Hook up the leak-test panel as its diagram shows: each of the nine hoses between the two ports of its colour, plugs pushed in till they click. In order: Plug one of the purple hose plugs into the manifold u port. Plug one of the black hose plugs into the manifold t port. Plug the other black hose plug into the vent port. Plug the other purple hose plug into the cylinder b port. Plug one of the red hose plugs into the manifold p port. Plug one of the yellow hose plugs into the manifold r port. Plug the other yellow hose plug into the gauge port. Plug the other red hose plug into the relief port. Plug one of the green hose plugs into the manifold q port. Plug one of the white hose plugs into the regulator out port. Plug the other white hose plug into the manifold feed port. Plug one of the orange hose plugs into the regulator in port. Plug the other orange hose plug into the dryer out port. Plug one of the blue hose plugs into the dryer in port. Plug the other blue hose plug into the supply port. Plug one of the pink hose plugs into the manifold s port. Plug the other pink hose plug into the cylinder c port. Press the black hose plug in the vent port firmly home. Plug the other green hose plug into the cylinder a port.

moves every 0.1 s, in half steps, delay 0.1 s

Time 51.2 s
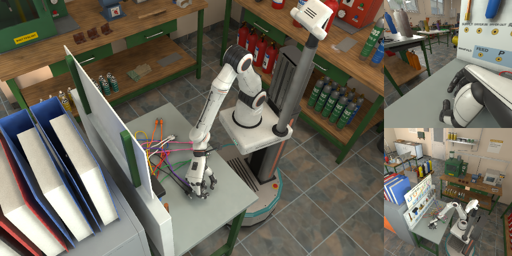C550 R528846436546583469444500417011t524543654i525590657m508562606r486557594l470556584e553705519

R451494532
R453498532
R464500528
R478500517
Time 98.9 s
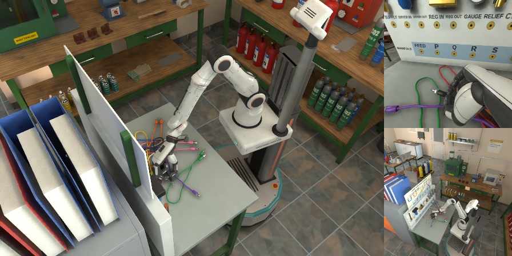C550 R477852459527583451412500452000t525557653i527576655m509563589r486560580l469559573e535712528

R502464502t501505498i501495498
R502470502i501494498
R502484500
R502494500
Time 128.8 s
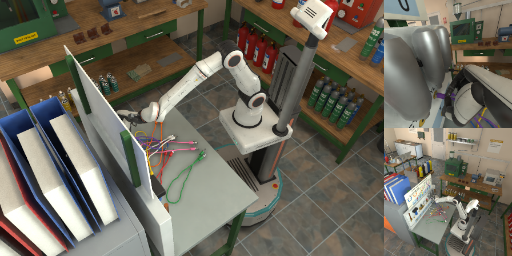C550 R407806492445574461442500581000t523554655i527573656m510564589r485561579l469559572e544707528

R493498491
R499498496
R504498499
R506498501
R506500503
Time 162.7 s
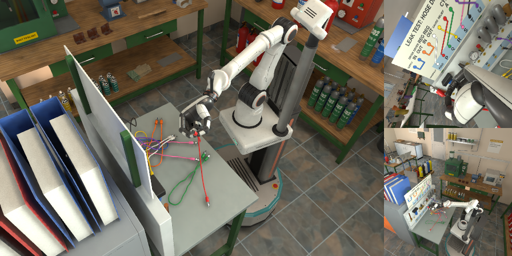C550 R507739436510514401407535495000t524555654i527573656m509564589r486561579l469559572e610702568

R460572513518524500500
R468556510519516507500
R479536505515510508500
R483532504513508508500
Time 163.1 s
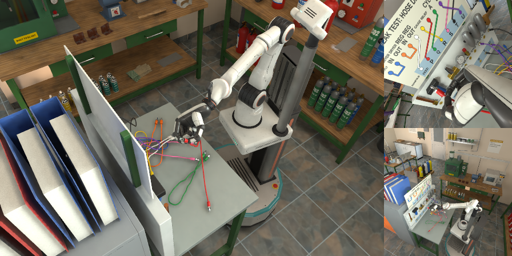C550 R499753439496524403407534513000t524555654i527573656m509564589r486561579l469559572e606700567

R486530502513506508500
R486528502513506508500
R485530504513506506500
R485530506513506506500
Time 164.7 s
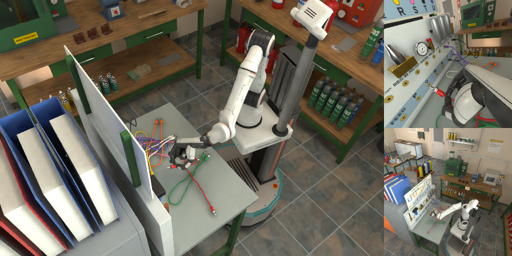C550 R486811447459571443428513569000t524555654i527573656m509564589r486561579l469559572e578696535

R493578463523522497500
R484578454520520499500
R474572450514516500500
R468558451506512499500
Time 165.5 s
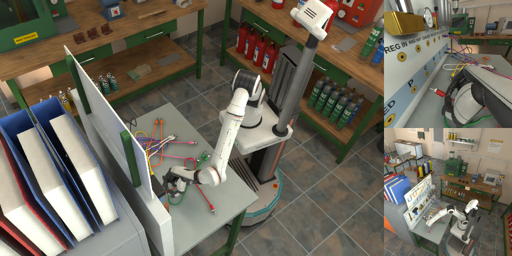C550 R475837430450580468445499584000t524555654i527573656m509564589r486561579l469559572e560716494

R465500477
R467500477
R480500485
R492498497
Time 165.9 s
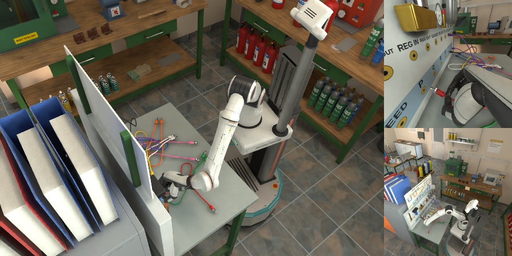C550 R467839425450580468445499583000t524555654i527573656m509564589r486561579l469559572e556721490

hold
hold
R502498502498500500500
hold
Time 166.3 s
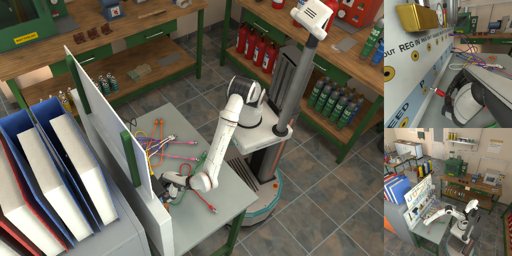C550 R467839424450580467445499583000t524555654i527573656m509564589r486561579l469559572e556722490

hold
hold
hold
hold
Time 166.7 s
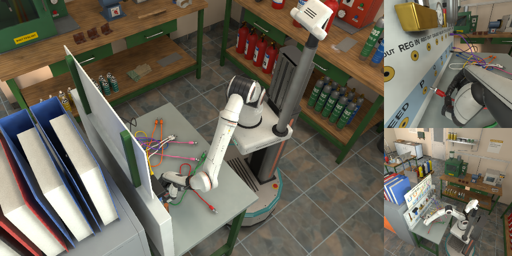C550 R467839424450580467445500583000t524555654i527573656m509564589r486561579l469559572e556721490

R502496502
hold
hold
hold
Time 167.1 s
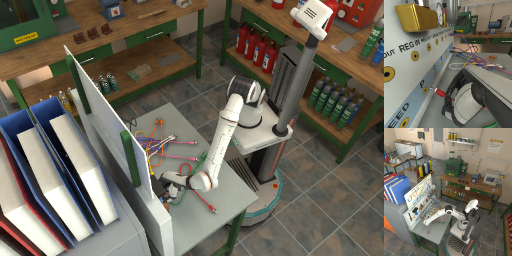C550 R467838424450580467445500583000t524555654i527573656m509564589r486561579l469559572e556721490

R496500503502498498500
R491504505505492495500
R489506505508488489500
R491506507510486487500
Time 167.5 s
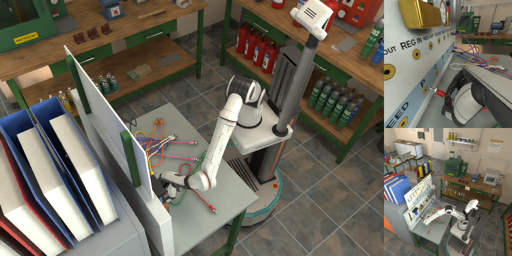C550 R466840425454582467442499581000t524555654i527573656m509564589r486561579l469559572e555721490

R491506507512484487500
R489506505509484489500
R489504505507488491500
R493502505505492493500
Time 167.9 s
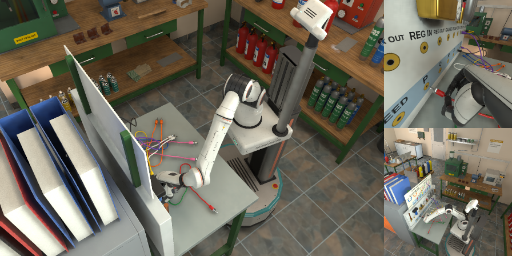C550 R464842425465589470433499574000t524555654i527573656m509564589r486561579l469559572e552721492

R497500504503496496500
R500498502
hold
hold
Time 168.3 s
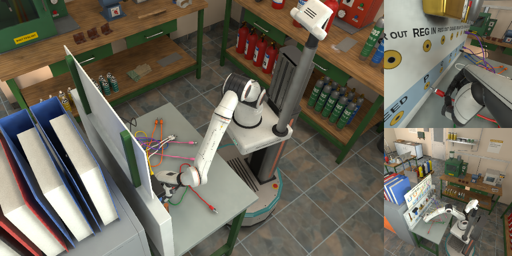C550 R463842426468590471431499572000t524555654i527573656m509564589r486561579l469559572e551721492

hold
hold
R496494499
R493492495
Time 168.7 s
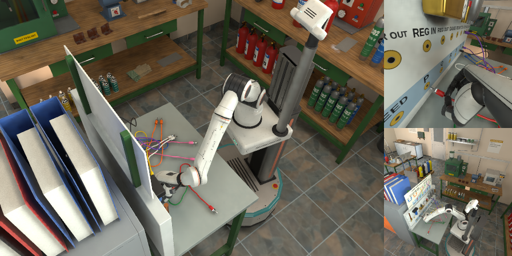C550 R463842426468590471431499572000t524555654i527573656m509564589r486561579l469559572e551721492

R493492495
R494494497
R496494497
R496496497
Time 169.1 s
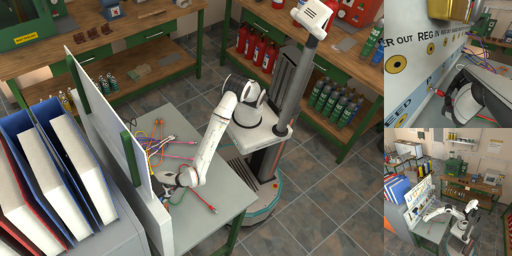C550 R461841424468590471431499572000t524555654i527573656m509564589r486561579l469559572e551722492

hold
hold
hold
hold
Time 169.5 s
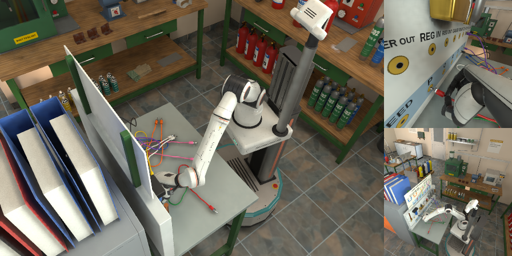C550 R461841424468590471431499572000t524555654i527573656m509564589r486561579l469559572e551722492

hold
hold
hold
hold
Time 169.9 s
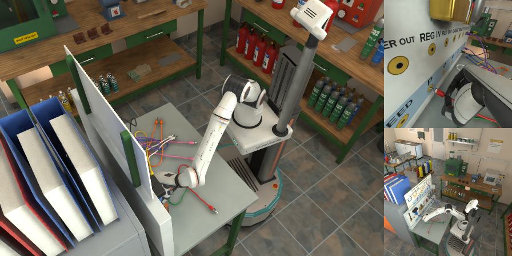C550 R461841424468590471431499572000t524555654i527573656m509564589r486561579l469559572e551722492

hold
hold
hold
hold
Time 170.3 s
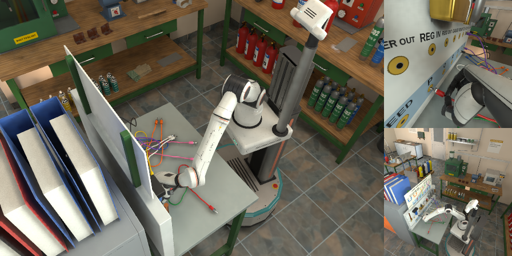C550 R461841424468590471431499572000t524555654i527573656m509564589r486561579l469559572e551722492

R507500509
R512502514
R511502511
hold
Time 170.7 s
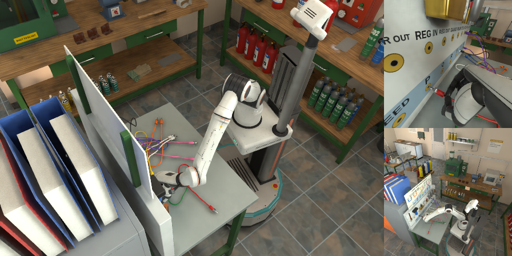C550 R462842425468590470431499572000t524555654i527573656m509564589r486561579l469559572e551721492

hold
hold
hold
hold
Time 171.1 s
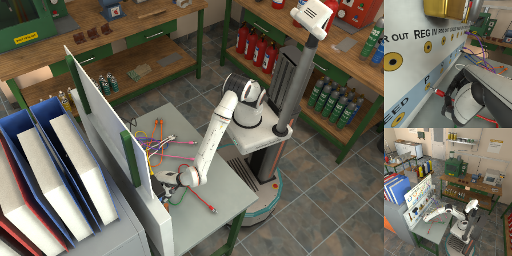C550 R463842425468590471431499572000t524555654i527573656m509564589r486561579l469559572e551721492

R498490502
R496486501
R494488499
R494494497
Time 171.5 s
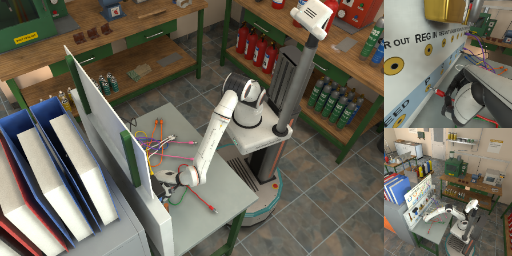C550 R462840425468590471431499572000t524555654i527573656m509564589r486561579l469559572e551721493

R494496497
R496498497
hold
hold
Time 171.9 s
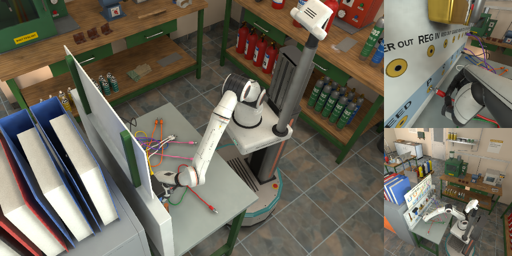C550 R461840424468590471431499572000t524555654i527573656m509564589r486561579l469559572e551721492

hold
R498494500
hold
hold
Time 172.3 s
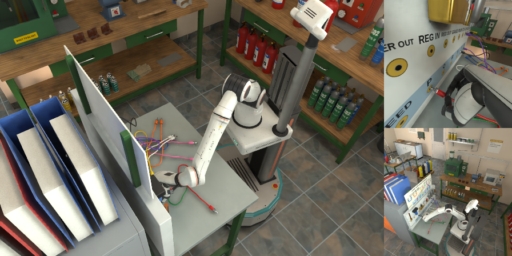C550 R461840424468590471431499572000t524555654i527573656m509564589r486561579l469559572e551722492

hold
hold
hold
R503498504
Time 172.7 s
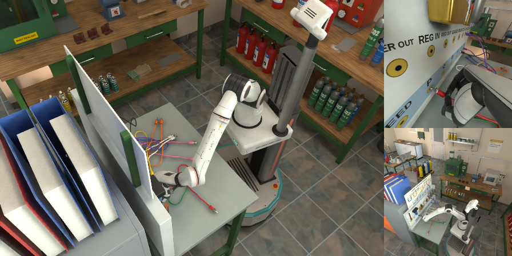C550 R461840424468590471431499572000t524555654i527573656m509564589r486561579l469559572e551721492

R507498509
R507498507
R503498504
hold
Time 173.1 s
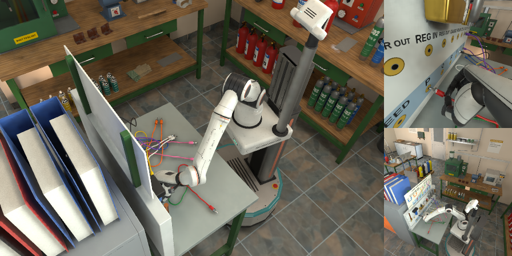C550 R462841425468590470431499572000t524555654i527573656m509564589r486561579l469559572e551721493

hold
hold
R502502500
R502506498
